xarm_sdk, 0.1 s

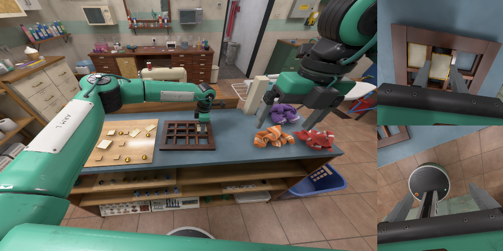R 385 -219 314, 0 0 -100, 0 -100 0, 110. L 628 -38 49, -1 0 -100, -100 -6 1, 38. Base. Camera 138 3 530, 72 5 -69, 6 -100 0
right.set_servo_cartesian([384.9, -219.4, 314.5, -180.0, 0.1, 0.0])
right.set_gripper_position(850)
left.set_servo_cartesian([627.7, -38.0, 49.2, 179.5, -0.2, -86.6])
left.set_gripper_position(290)
base.move(0.0, 0.0, 0.0)

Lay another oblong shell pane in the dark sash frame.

left.set_servo_cartesian([628.9, -43.4, 45.6, 179.8, -0.1, -86.2])
left.set_gripper_position(262)
base.move(0.0, 0.1, 0.0)
